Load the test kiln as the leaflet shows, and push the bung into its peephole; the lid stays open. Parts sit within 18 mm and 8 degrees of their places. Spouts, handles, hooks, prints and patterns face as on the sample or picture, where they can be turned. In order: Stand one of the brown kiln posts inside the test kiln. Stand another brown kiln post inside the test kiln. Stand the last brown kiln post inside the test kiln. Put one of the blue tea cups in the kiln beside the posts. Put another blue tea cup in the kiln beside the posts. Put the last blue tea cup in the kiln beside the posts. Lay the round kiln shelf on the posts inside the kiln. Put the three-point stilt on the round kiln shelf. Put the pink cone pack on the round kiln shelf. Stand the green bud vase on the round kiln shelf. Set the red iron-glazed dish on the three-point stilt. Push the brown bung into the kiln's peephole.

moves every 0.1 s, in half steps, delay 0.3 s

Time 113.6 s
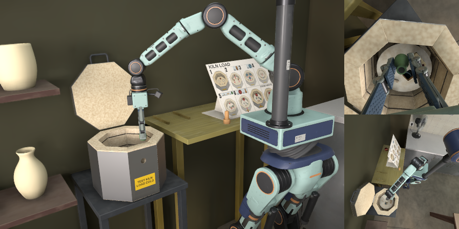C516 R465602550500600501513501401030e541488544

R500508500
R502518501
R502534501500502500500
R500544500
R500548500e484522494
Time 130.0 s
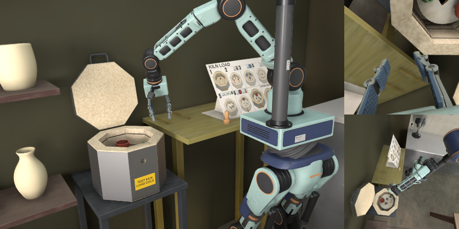C516 R488588571508590542400509499057e553479520

R601498520525526498500
R604500522525526498500e522506456
R605500521524524499500e521506460
R602500518521522500500e517494489
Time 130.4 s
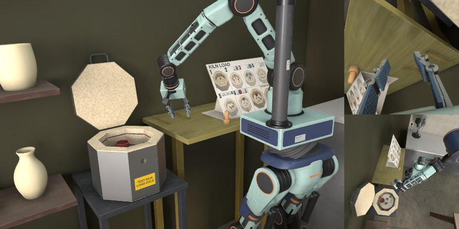C516 R509588575518581556402508521057e560477511

R604502520518520497500e515486507
R604506520515518497500e512486513
R594510516511512499500e515488510
R586516515e514488512
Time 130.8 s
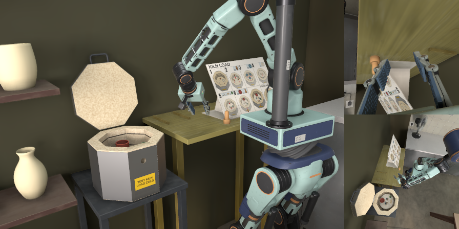C516 R531588579529570565408502538057e566477505

R566518511501502498500e505494507
R536520507e493506496
R513516503e490510494
R503506500e496504499
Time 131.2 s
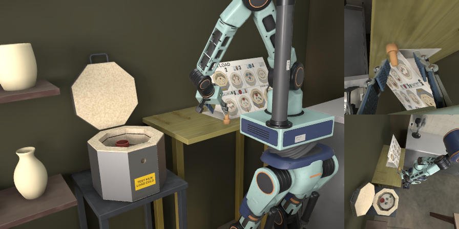C516 R552591583535565568411499546057e569473508

Re499500502
hold
hold
R502506504
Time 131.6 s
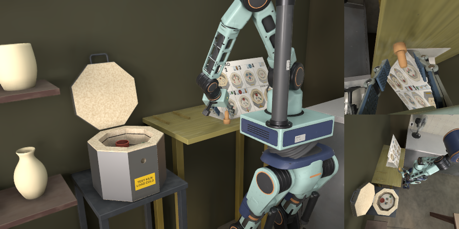C516 R558594584536564568412500547057e568474507

R505516510
R507526516503500500500
R509532521
R509532518500500500500
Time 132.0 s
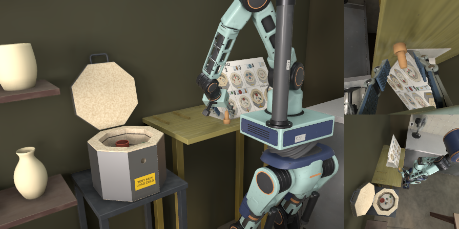C516 R558595585536565568412500547057e568475507

R508526515499500502460
R505516510499500502460
R502508504500500500460
R502504501500500500460
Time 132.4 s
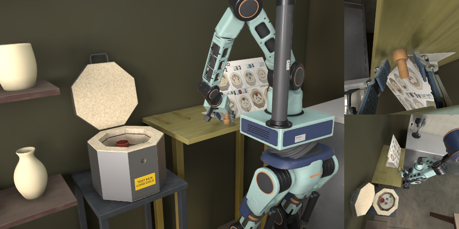C516 R559601589536564568412499547057e560481504

R500500500500500500463
R500500500
hold
hold
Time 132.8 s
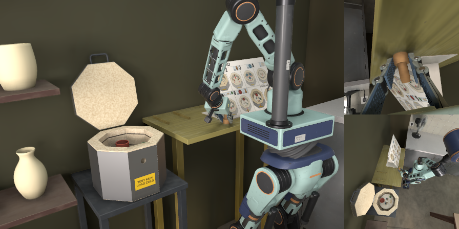C516 R560603590536564568412499547032e558483504

Re500492516
Re499484533
Re499480541
R501500498e498482543
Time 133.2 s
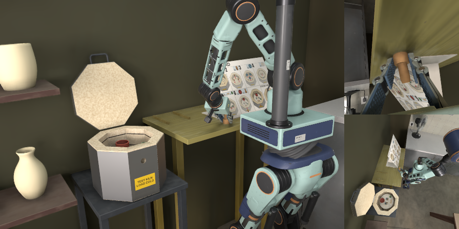C516 R560603590536564568412499547032e558483504

R501498498e502482541
R500488500e512480529
R497478500496500502500e526472522
R493472496487498502500
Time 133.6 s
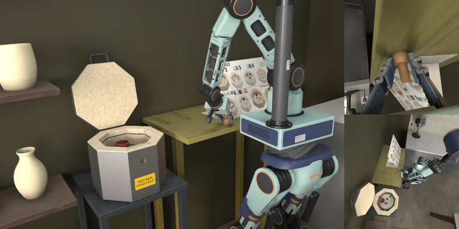C516 R560603590536563569412499547032e558479511

R484474491479494503500
R473482488472494505500
R468488486467492509500
R468492486464492509500
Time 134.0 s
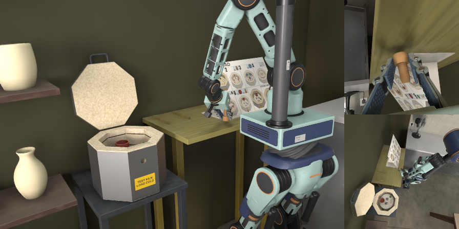C516 R559598589534568565411501546032e563473518

R473496488465492507500
R472498487465492507500
R472498487465492507500
R475498487465492507500
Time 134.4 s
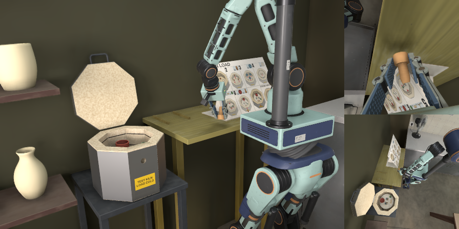C516 R553596586526584547408507540032e576464531

R475498487464492509500
R476500488464492509500
R475500489465492507500
R475500489465492507500
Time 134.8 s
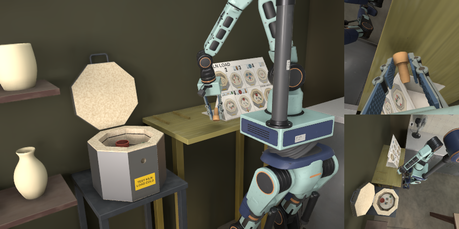C516 R547595583519595524406511532032e582461540

R476500488464492509500
R478500486464490509500
R476498488465490510500
R475498489464492509500
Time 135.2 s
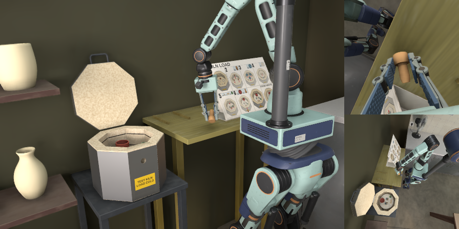C516 R541595581513599499403513523032e582461546

R476500488464492509500
R475500487464492509500
R475500487465492507500
R475500487465492507500
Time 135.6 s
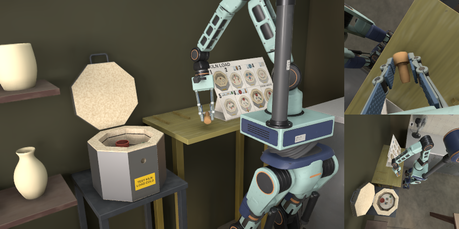C516 R536595578507596473401511513032e576464554

R472500487464492509500
R470500485464492509500
R469502484465492510500
R466504484467494509500
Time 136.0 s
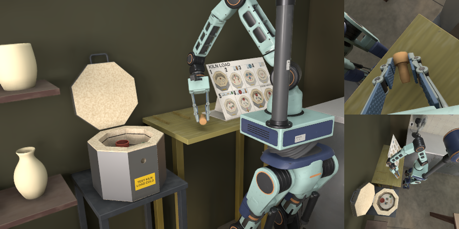C516 R530595575504586449400507504032e568470564

R465506483471494507500
R463510482482496503500
R465516483493500502500
R473524485499500502500
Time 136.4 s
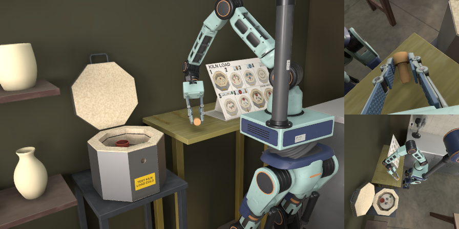C516 R523595572503570429400501497032e561480576

R482528493
R491524498
R497516500500500500514
hold
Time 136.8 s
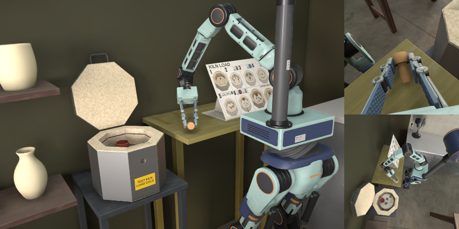C516 R517600568504566425400500495032e555487580

R502502501
hold
hold
R500500500
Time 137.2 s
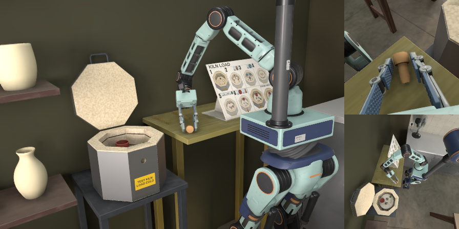C516 R516603568504566425400500495046e553490581

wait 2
R500498497510500501500
R500498497520500501500
R500496494529500503500
R500496494534500503500
R501496493537500500500
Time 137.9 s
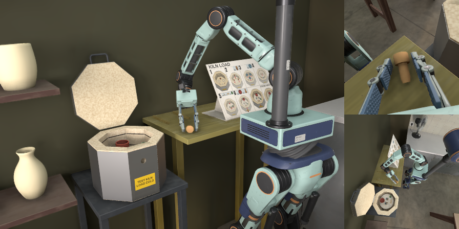C516 R516603568503568427400500496046e554488580

R501498493537500500500
R498498493537500503500
R501498493537500503500
R501498493538500501500
